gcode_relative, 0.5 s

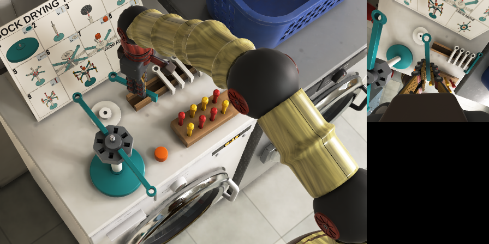R 710 -158 205, 0 0 -100, 22 -98 0, 11. Base. Camera 253 343 1496, 22 -35 -91, -78 -62 5

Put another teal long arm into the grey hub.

G91 G1 X-15.2 Y105.1 Z81.6 A0.1 B-0.3 C29.2 S0.0
